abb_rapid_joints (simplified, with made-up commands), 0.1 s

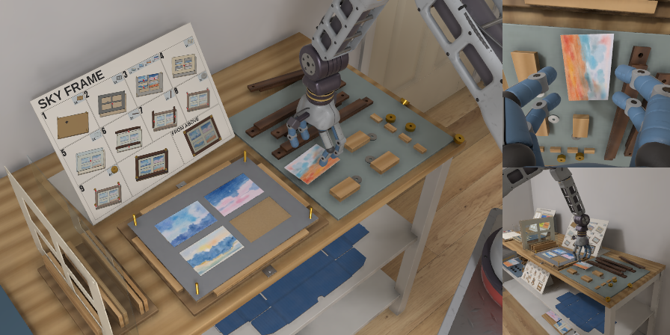R joints 27 55 100 0 25 -12, 688 -257 879, 0 0 -100, 97 -26 0, 67, tips 18 -42 147, 18 42 146, -18 42 146, -18 -42 146. Torso joints 560. Base. Camera 273 751 1919, 35 -60 -72, -86 -50 0
MoveAbsJ [27.0,54.7,100.1,0.0,25.1,-11.9], v10, fine, tool0;
g_MoveTo 67.2;
Set_thumb [18.4,-41.6,146.6];
Set_index [18.4,41.6,146.4];
Set_middle [-18.4,41.8,146.4];
Set_ring [-18.4,-42.1,146.3];
Set_torso [559.9];
Set_base [0.0,0.0,0.0];

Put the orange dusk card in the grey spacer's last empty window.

MoveAbsJ [26.9,55.5,99.6,-0.1,24.8,-11.7], v40, fine, tool0;
g_MoveTo 67.3;
Set_thumb [18.4,-41.3,146.4];
Set_index [18.4,41.8,146.4];
Set_middle [-18.4,41.9,146.4];
Set_ring [-18.4,-42.0,146.3];
Set_base [0.0,0.1,0.0];
